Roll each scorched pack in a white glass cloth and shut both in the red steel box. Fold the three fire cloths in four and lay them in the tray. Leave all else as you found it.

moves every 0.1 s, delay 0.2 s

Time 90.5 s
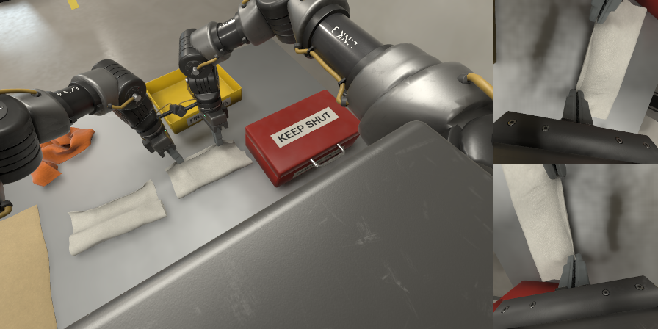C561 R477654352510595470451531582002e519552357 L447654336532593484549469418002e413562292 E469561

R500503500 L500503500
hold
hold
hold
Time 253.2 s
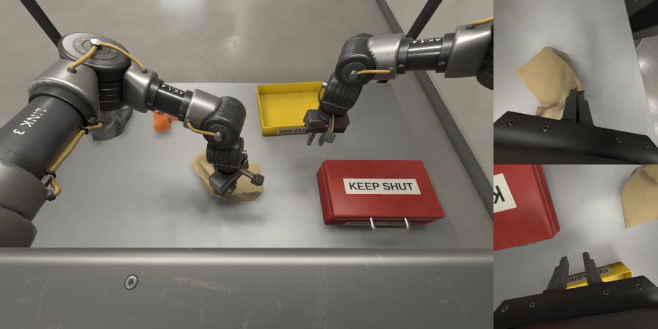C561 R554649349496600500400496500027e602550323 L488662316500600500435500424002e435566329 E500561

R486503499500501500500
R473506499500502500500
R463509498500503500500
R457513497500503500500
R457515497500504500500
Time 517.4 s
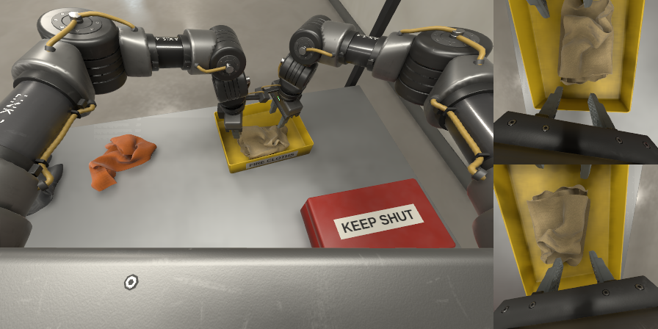C561 R525647372488598512461484590050e579562328 L492646362504598517501517401049e436557331 E500561

R495508497499508501500 L508511510499486497500
R496505498499506501500 L507508507500489498500
R497504499 L505505505500492499500
R498502499500502500500 L503502503
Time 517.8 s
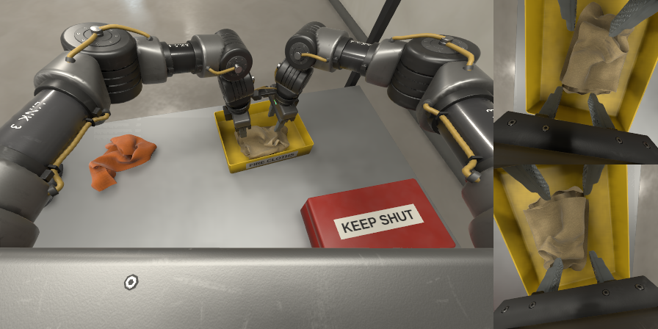C561 R523650371488599511472486595050e577566328 L496651366505599516523514404049e442563330 E500561

hold
R500499500
hold
hold
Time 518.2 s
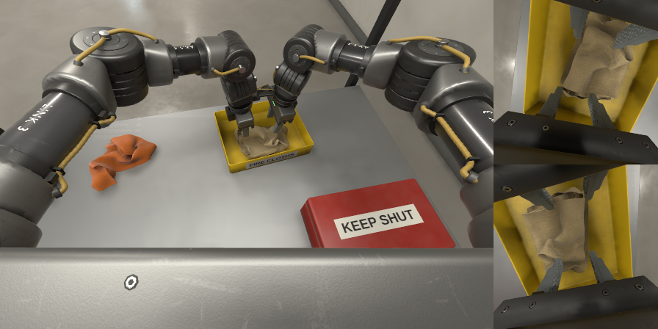C561 R522651370488599512473486595050e577566328 L497651367504599516527514405049e443563330 E500561

hold
R501502501499501500500 L500501502499501500500
R501504502499504500500 L501503505499504499500
R501507503498507500500 L502506509498508499500
R502508505498511499497 L502509512498511500500
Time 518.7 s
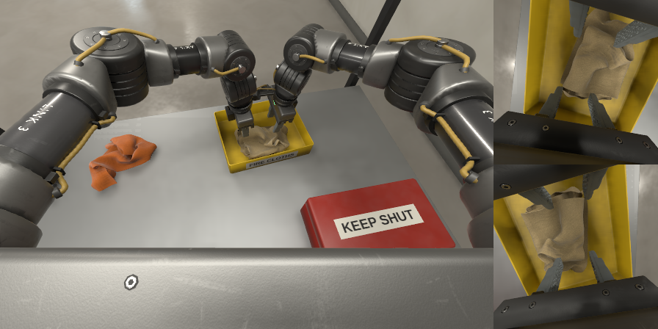C561 R522651371488599511475486596050e576567328 L497652368505599515525513404049e444563330 E500561

R502509505497513499500 L503510511497512500500
R502510504497513499500 L503511508497513499500
R501511502498509500500 L502510505498509499500
R500511500 L500510502
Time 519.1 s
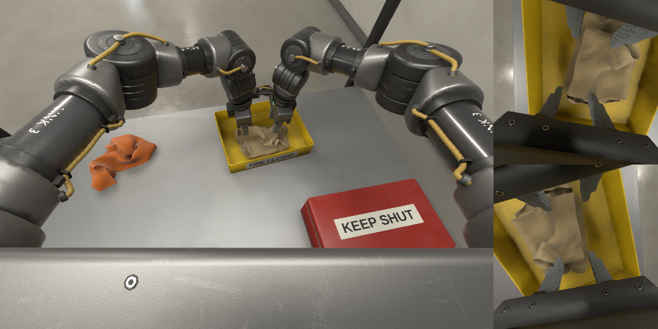C561 R523654373490599509489490599047e573568328 L498655371507599511512510401049e448564329 E500561

R500510500 L500509500
R500509500 L500510500
R500509500 L500509500
R500510500 L500510499
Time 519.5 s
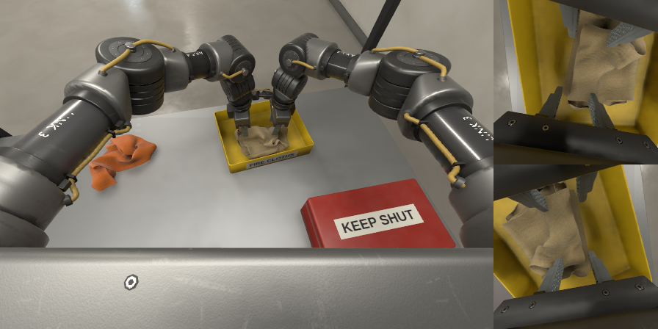C561 R523659373491599509494491599047e571571327 L498660372508599509506509401049e451567328 E500561

R500510500 L500509500
R500509500 L500508500
R500506500 L500506500
R500504500
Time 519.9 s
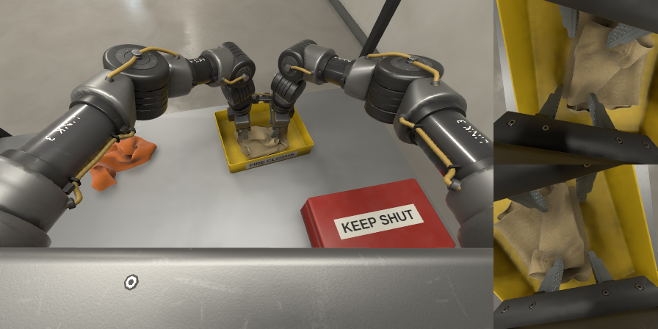C561 R523662373491599508494491599047e570573327 L498663372508599509506509401049e452569327 E500561

L500502500
hold
hold
hold
R500500499500500500494 L500500499500500500492
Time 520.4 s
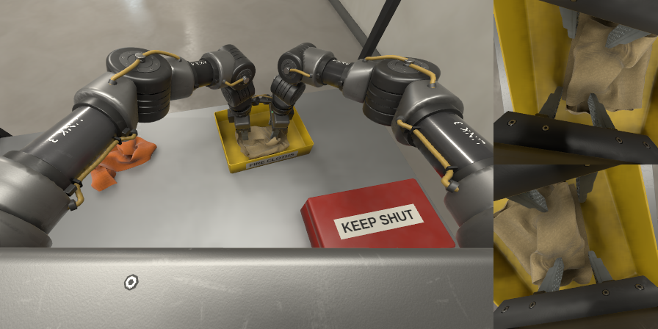C561 R523664373491599509494491599047e569574327 L498664372509599509506509401049e453570327 E500561

R500500499500500500487 L500500499500500500485
R501500498 L500500499
R501500498500500500492 L500500499500500500486
hold
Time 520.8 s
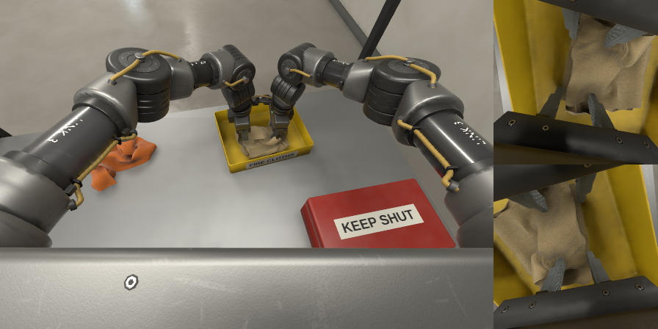C561 R523664373491599509494491599034e570574327 L498664372509599509506509401034e452570327 E500561

R500500499500500500493 L500500499500500500493
R500499499 L500499498
R500499498500500500494 L500499498500500500493
hold
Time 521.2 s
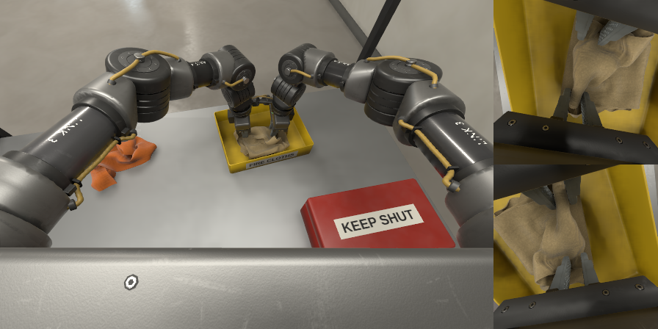C561 R523664372491599509494491599020e570574327 L498664371508599509506509401020e452570327 E500561

R500500498500500500493 L501500499500500500492
R500500498500500500493 L501500498500500500492
hold
hold
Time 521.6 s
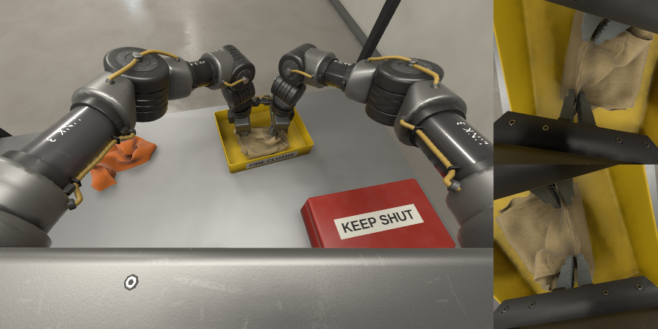C561 R523664372491599509494491599005e571574326 L499664371508599509506509401006e452570327 E500561

hold
R500500499500500500495
hold
R501500500
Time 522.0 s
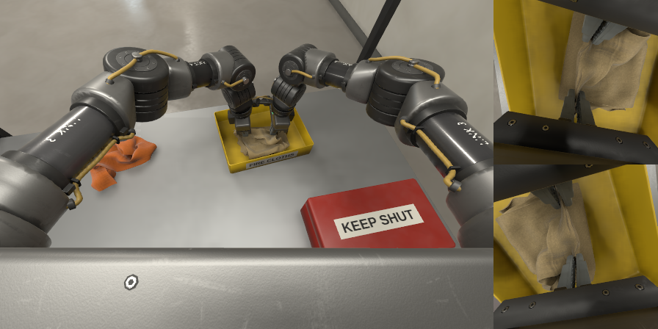C561 R523664372491599509494491599003e571574326 L499664371508599509506509401006e451570327 E500561

hold
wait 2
L500499499
R500499499 L500498499
R501497499 L500496499500501500500
